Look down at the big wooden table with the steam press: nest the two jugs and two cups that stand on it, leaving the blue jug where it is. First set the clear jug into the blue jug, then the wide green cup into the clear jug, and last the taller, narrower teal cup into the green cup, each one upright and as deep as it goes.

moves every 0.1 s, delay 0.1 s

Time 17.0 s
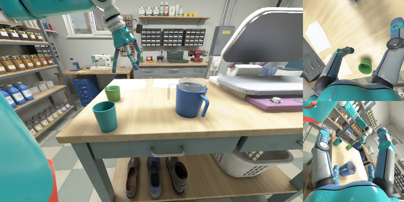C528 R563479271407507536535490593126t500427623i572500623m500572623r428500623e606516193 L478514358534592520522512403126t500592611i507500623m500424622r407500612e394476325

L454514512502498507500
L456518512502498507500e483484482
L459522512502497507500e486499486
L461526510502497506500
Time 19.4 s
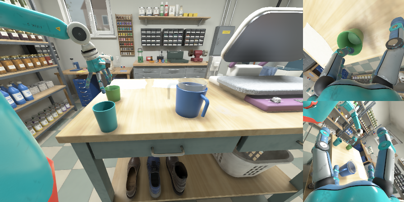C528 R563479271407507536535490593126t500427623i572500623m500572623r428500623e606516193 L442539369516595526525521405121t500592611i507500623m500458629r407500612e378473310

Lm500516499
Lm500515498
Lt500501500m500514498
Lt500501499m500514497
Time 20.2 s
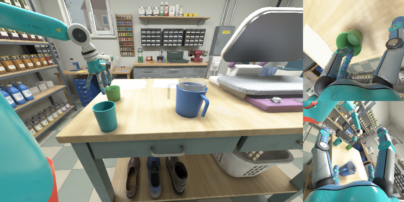C528 R563479271407507536535490593126t500427623i572500623m500572623r428500623e606516193 L442540368516595526525521405090t500594610i507500623m500490624r407500612e378473310

L501519498t500501499
L500517499t500501499
L500513499
L500508499t500501500
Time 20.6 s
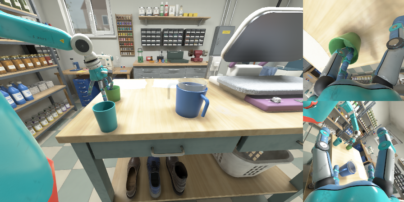C528 R563479271407507536535490593126t500427623i572500623m500572623r428500623e606516193 L442548368516595526525521405090t500595609i507500623m500491624r407500612e379478310

L499505499
L499502499
Lt500498501
hold
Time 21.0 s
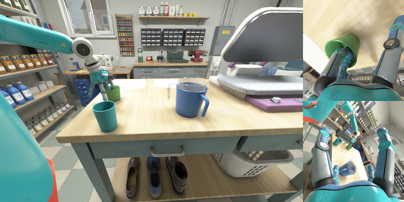C528 R563479271407507536535490593126t500427623i572500623m500572623r428500623e606516193 L442550367516595526525522406091t500595609i507500623m500491624r407500612e379480310

L500499500t500499500
Lt500501499
Li508500500m500493500
Lm500492500
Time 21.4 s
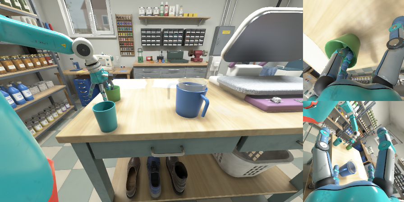C528 R563479271407507536535490593126t500427623i572500623m500572623r428500623e606516193 L442551368516595526525521405090t500594610i507500623m500491624r407500612e379480310

Lt500501500i508500501m500491501
Li518500505m500482505
Li518500505m500482505
Lt500498501i518500504m500482503
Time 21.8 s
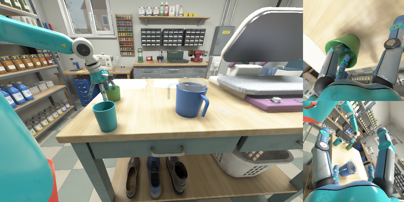C528 R563479271407507536535490593126t500427623i572500623m500572623r428500623e606516193 L442551368516595526525521405106t500596609i521500626m500477627r407500612e379480310

Li519500502m500481502
Li519500501m500481501
Li519500501m500481500
Lt500499500i519500500m500481499
Lt500499501i519500500m500481499
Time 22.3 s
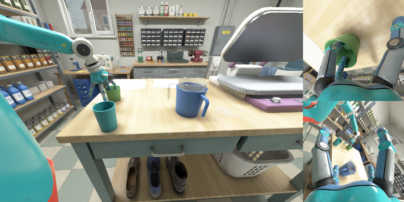C528 R563479271407507536535490593126t500427623i572500623m500572623r428500623e606516193 L442551368516595526525521405115t500593610i533500630m500465630r407500612e379480311

Li519500500
hold
L499498499i519500499
L499491499
L500482499
L506469498
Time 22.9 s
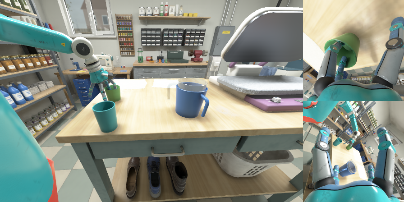C528 R563479271407507536535490593126t500427623i572500623m500572623r428500623e606516193 L442549367516595526525521405115t500593611i534500630m500465630r407500612e379479310

L513458495
L522455492500502500500
L530459489500503500500
L535466488500504500500e516491515
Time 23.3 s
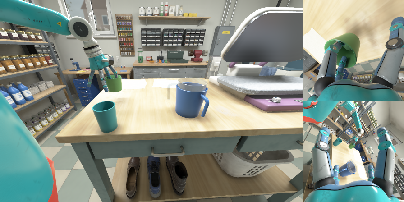C528 R563479271407507536535490593126t500427623i572500623m500572623r428500623e606516193 L448533366517595526523522405115t500593611i534500630m500465630r407500612e380469312

L537471488500505500500e517508518
L540476488500505500500e521520522
L543479487501505500500e529526526
L547480485501506499500
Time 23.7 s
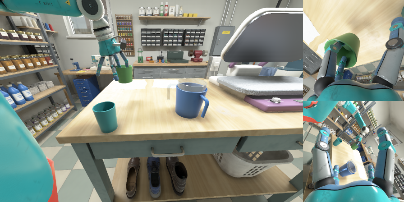C528 R563479271407507536535490593126t500427623i572500623m500572623r428500623e606516193 L465521360518595524517521404115t500593611i534500630m500465630r407500612e388471320

L549483484500506499500
L550486484500506499500
L550488484501506499500
L550490483501506500500
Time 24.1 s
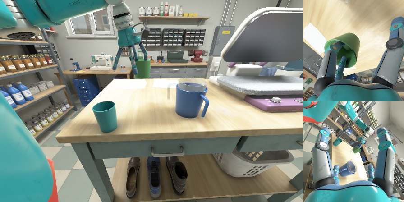C528 R563479271407507536535490593126t500427623i572500623m500572623r428500623e606516193 L486514353521595523509521403115t500593611i534500630m500465630r407500612e406481331

L551492483500505500500
L550494483500505499500
L549496484501506499500
L545497485501505499500
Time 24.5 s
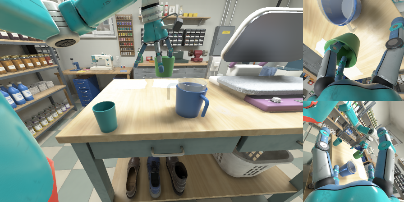C528 R563479271407507536535490593126t500427623i572500623m500572623r428500623e605516193 L509511346522595521501522402115t500593611i534500630m500464630r407500612e430486338

L540497486500503499500
L533498488
L525499490500501500500
L518499493
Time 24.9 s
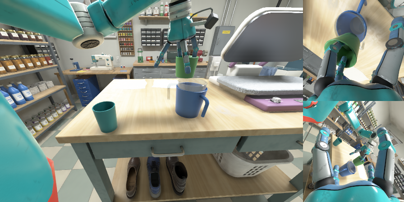C528 R563479271407507536535490593126t500427623i572500623m500572623r428500623e605516193 L528511341524595520496522403115t500593611i534500630m500464630r407500612e448486339

L511499495
L505498497
L501498499
hold
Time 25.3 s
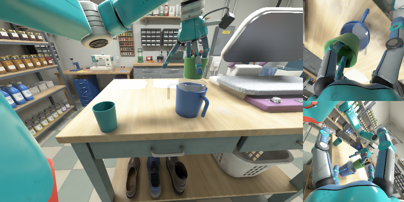C528 R563479271407507536535490593126t500427623i572500623m500572623r428500623e605516193 L533511339523595520495522403115t500593611i534500630m500464630r407500612e454486338

hold
L499506499
L499515498
L499524498
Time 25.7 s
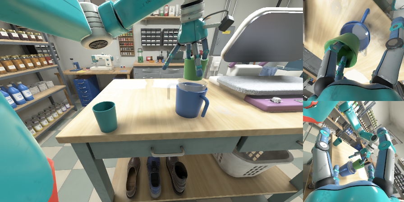C528 R563479271407507536535490593126t500427623i572500623m500572623r428500623e605516193 L534513339524595520495522403115t500593611i534500630m500464630r407500612e454487338

L500531498501500501500
L500535499
L500536499
L499534499500500500500
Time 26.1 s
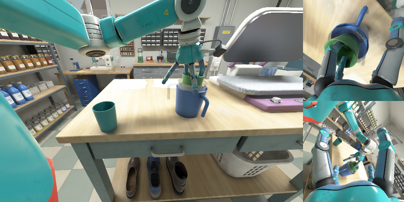C528 R563479271407507536535490593126t500427623i572500623m500572623r428500623e605516193 L534528339522595521495523403115t500593611i534500630m500464630r407500612e452493337

L499531499
L500526499
L500520499
L499513499
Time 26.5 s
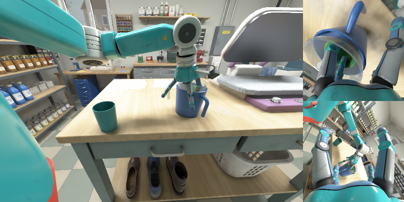C528 R563479271407507536535490593126t500427623i572500623m500572623r428500623e606516193 L534542338522595521495523403115t500593611i534500630m500464630r407500612e451500335

L499509499
L499506499
L500504499
hold
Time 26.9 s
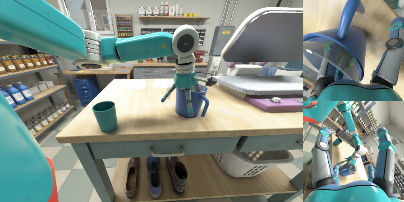C528 R563479271407507536535490593126t500427623i572500623m500572623r428500623e606516193 L534546338522595521495523403115t500593611i534500630m500464630r407500612e450502334

hold
L499499500
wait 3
Li492500498m500506498
Li489500497m500509498
Li491500498m500507498
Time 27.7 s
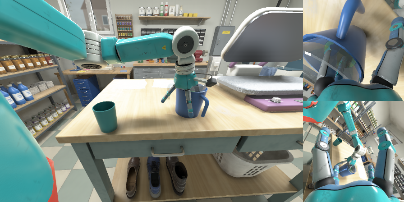C528 R563479271407507536535490593126t500427623i572500623m500572623r428500623e606516193 L534547338522595521495523403114t500593611i533500630m500465630r407500612e450502334

hold
hold
Lm500501500
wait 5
L500500499
Lt500501499
hold
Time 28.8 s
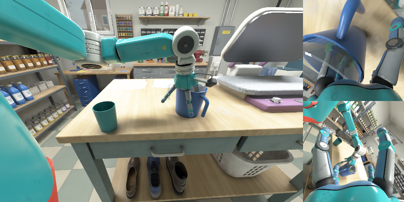C528 R563479271407507536535490593126t500427623i572500623m500572623r428500623e606516193 L534547338522595521495523403107t500593611i524500627m500473628r407500612e450502334

hold
R499497499 L500498500
R499492499e498495501 L500493500e500487502
R500484499e496488502 L499485500e500474504
R499478499e496483503 L499477500500500500500e500467504
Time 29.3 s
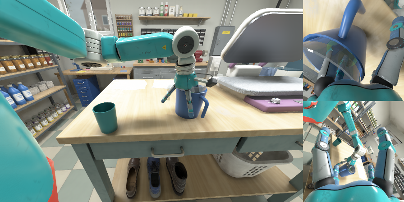C528 R563479271407507536535490593126t500427623i572500623m500572623r428500623e605517193 L534547338522595521495523403107t500593610i524500627m500473628r407500612e450502334

R499474499e498480503 L499473499e500466504
R499474499e499479503 L499474499e500469503
R499476500e499480502 L500477499e500473502
R499479499e498482501 L499479499e500475501
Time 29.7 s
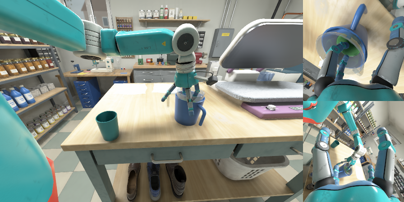C528 R563477271407507536535490593126t500427623i572500623m500572623r428500623e604518194 L534546338522595521495523403107t500593610i524500627m500473628r407500612e450497336

R499480499e498482500 L499479499e500475501
R499479499e498481501 L499479499e500475501
R499477499e499480501 L499477499e500475501
R499478499e499481501 L499478500e501475501
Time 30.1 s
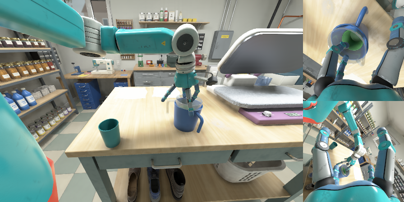C528 R563477271407507536535490593126t500427623i572500623m500572623r428500623e604518195 L534546338522595521495523403107t500593610i524500627m500473628r407500612e450495337

R499480499e498483501 L500480500e501476501
R500484499e497485500 L500483499e501478501
R500489499e497488499 L499489499e500482500
Le500491500
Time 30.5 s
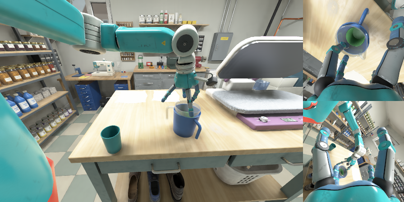C528 R563478271407507536535490593126t500427623i572500623m500572623r428500623e603519195 L534546338522595521495523403107t500594610i524500627m500473628r407500612e451492337

hold
hold
hold
hold
L492498497
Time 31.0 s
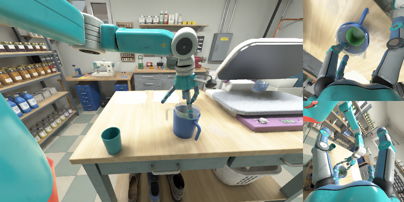C528 R563479271407507536535490593126t500427623i572500623m500572623r428500623e602519195 L534548339522595521495523403107t500594610i524500627m500473628r407500612e450491337

L482499494500501499500
L468500491500505498500
L457500489501509496500
L450500487502511495500
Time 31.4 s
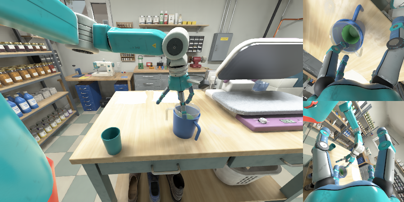C528 R563479271407507536535490593126t500427623i572500623m500572623r428500623e602519195 L526548336524595521492523403107t500594610i524500627m500473628r407500612e442491338

L448501486502513494500
L449502486502514493500
L450502486501514493500
L450503486501514494500
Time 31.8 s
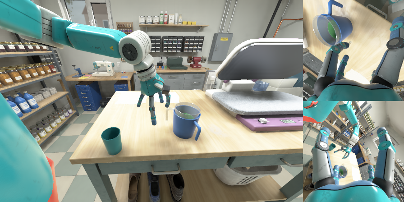C528 R563479271407507536535490593126t500427623i572500623m500572623r428500623e602519195 L504549331536591518476528407107t500594610i524500627m500473628r407500612e415485335

L449504486502514494500
L450505485502514493500
L451506485502514493500
L452508487501514493500
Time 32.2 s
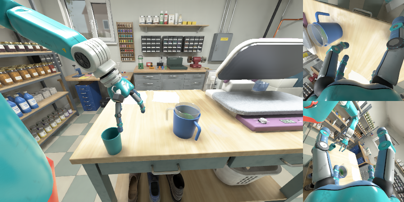C528 R563479271407507536535490593126t500427623i572500623m500572623r428500623e602519195 L485551326547587513461533414107t500594610i524500627m500473628r407500612e393471323

L456509488501513494500
L464510490501509495500
L472511491501506496500
L480511493500504498500
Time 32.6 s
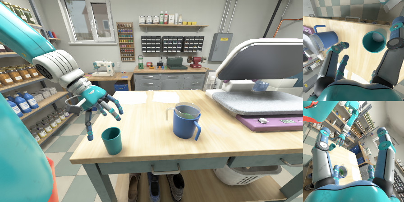C528 R563479271407507536535490593126t500427623i572500623m500572623r428500623e602519195 L463555319557582504448540425107t500594610i524500627m500473628r407500612e385457314

L489510495
L494509497e495511497
L495509497e493513496
L497508498
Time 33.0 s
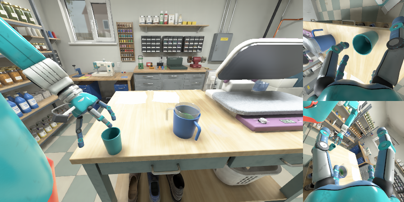C528 R563479271407507536535490593126t500427623i572500623m500572623r428500623e602519195 L457560317559581502445541427107t500594610i524500627m500473628r407500612e383458313

L500505499501500500500
L501502500
hold
hold
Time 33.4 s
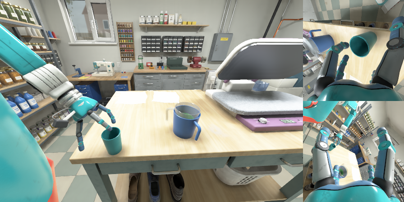C528 R563479271407507536535490593126t500427623i572500623m500572623r428500623e602519195 L457563317559581502445542427107t500594610i524500627m500473628r407500612e382462312

hold
Lt500493506i487500497m500515495
Lt500499500m500514497
Lt500501499i487500497m500513497
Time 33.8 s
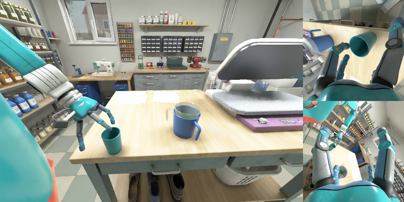C528 R563479271407507536535490593126t500427623i572500623m500572623r428500623e603519195 L457563317559581502445542427098t500591613i518500627m500480626r407500612e382462312

Lt500503497i491500497m500511497
Lt500501499m500508498
hold
Lt500501499
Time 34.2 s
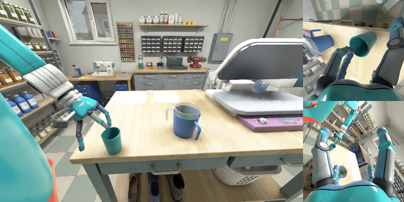C528 R563479271407507536535490593126t500427623i572500623m500572623r428500623e602519195 L457563317559581502445542427088t500593611i508500624m500492624r407500612e382462312

Lt500502499
Lt500502499
Lt500502499
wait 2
L499507501
L498516502
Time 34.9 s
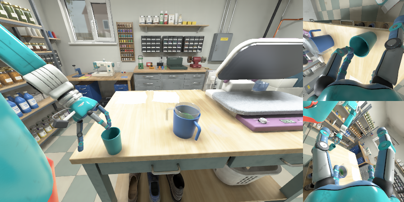C528 R563479271407507536535490593126t500427623i572500623m500572623r428500623e602519195 L457564317558581502445542427090t500596609i508500624m500492624r407500612e382462312

L498523502
L499527500e496532499
L500524499500501500500e496529498
L500518499e498521498
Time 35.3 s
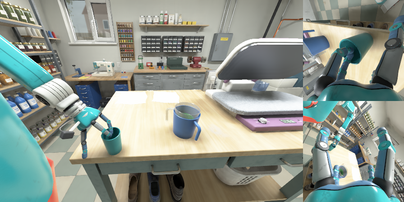C528 R563479271407507536535490593126t500427623i572500623m500572623r428500623e602519195 L456575317559581502445541427090t500596609i508500624m500492624r407500612e380473312

L500511500e499515498
L500507500
hold
L499500500
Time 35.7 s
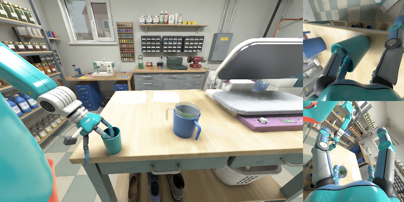C528 R563479271407507536535490593126t500427623i572500623m500572623r428500623e603519195 L457580317559581501445541428090t500596609i508500624m500492624r407500612e380480312

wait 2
Li508500500m500492500
hold
Li510500501m500490501
Li518500505m500482505
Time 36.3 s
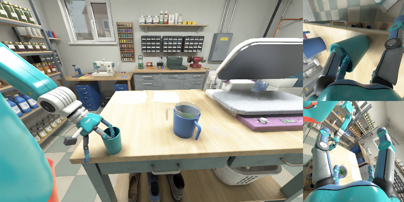C528 R563479271407507536535490593126t500427623i572500623m500572623r428500623e603519195 L456580317559581502445541428095t500596609i512500623m500488623r407500612e380480312

Li518500505m500482505
Li518500505m500482505
Lt500499501i518500504m500482504
Li518500504m500481504
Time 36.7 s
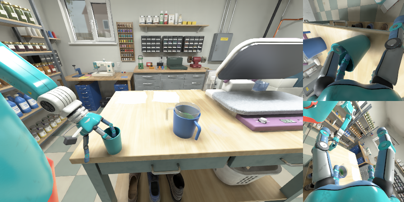C528 R563479271407507536535490593126t500427623i572500623m500572623r428500623e603519195 L456579318559581502445542428100t500595609i517500626m500481627r407500612e380480312

Li519500504
Lm500481503
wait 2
L499492499
L500481500
L506467501
L513456503500498500500
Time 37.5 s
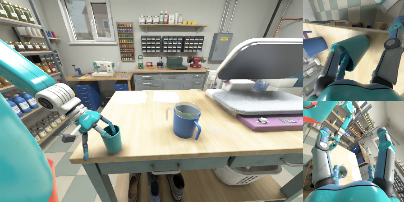C528 R563479271407507536535490593126t500427623i572500623m500572623r428500623e603518195 L456575318558581502445541428102t500595610i519500627m500479628r407500612e380476312

L523454506500494500500
L531457507500490500500
L538463510500486500500t500499500i519500501m500481500e500509503
L542469512500484499500i519500500m500481499
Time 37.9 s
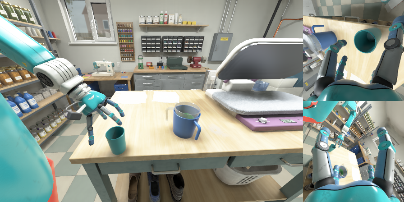C528 R563479271407507536535490593126t500427623i572500623m500572623r428500623e603519195 L466557320558581507451541423116t500595610i533500630m500465630r407500612e382464313

L536478510500487499500t500499500i519500499m500481498
L518490505500493500500t500499501i519500497m500482497
L504497500t500499501i517500496m500483496
Li515500496m500485495
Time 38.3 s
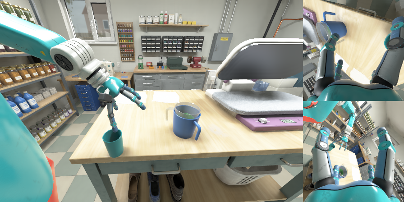C528 R563479271407507536535490593126t500427623i572500623m500572623r428500623e602519195 L480548325556581517466541415126t500593610i555500629m500443629r407500612e383477315

Li507500496m500493496
Li495500501m500505501
L500499500i481500504m500519504
Li481500503m500519504
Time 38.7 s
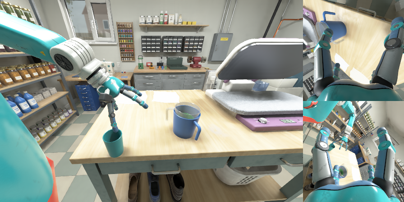C528 R563479271407507536535490593126t500427623i572500623m500572623r428500623e603519195 L480548324556581517467541415126t500593611i565500626m500433625r407500612e383477316

Li481500502m500519503
Li481500501m500519501
Li481500499m500519500
Li482500498m500519498
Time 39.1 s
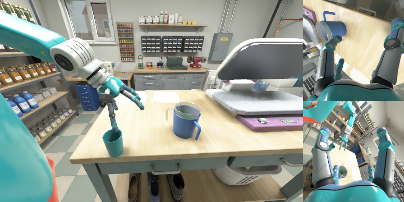C528 R563479271407507536535490593126t500427623i572500623m500572623r428500623e603519195 L480548324556581517467541415124t500592611i543500629m500455629r407500612e383477316

Li483500498m500517498
Li485500498m500515498
Li486500497m500514497
Li486500496m500514497
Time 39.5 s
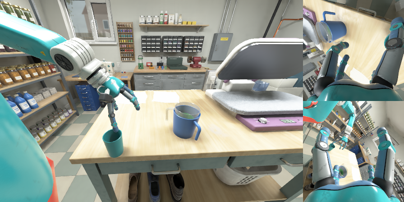C528 R563479271407507536535490593126t500427623i572500623m500572623r428500623e603519195 L480548324556581517467541415103t500592611i522500628m500476628r407500612e383477316

Li488500496m500513496
hold
L495502498500501501500t500501499i496500499
L490508496499502502500t500502499
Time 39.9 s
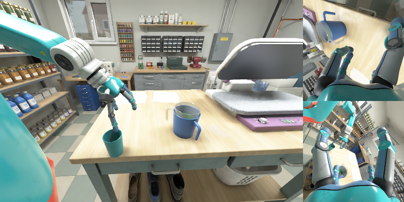C528 R563479271407507536535490593126t500427623i572500623m500572623r428500623e603519195 L480548324556581517467541415088t500592611i508500624m500491624r407500612e383477316

L481515492499507504500t500502499
L473522488499512506500t500501499
L470523487499514507500
L471521488499514506500
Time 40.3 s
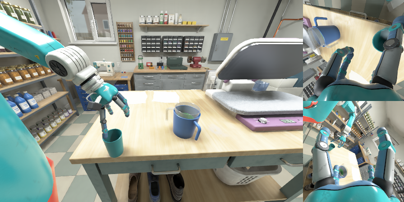C528 R563479271407507536535490593126t500427623i572500623m500572623r428500623e603519195 L473555321553584510455538419090t500595610i508500624m500491624r407500612e382472314

L475516490500510505500t500501499
L480512491500505503500
L485508493499503501500
L491504496
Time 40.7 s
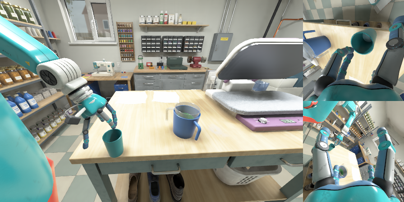C528 R563479271407507536535490593126t500427623i572500623m500572623r428500623e602519195 L461563316547588502441533427090t500595609i508500624m500491624r407500612e382468313

L495501497
hold
hold
L497506499
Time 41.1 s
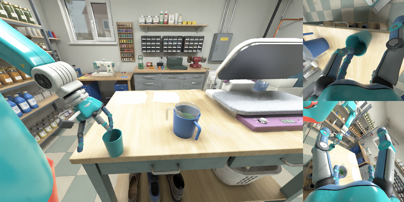C528 R563479271407507536535490593126t500427623i572500623m500572623r428500623e603519195 L459564315547588501440533427090t500595609i508500624m500491624r407500612e381467313

L495514498
L496521498501499500500
L498525499
L499522500
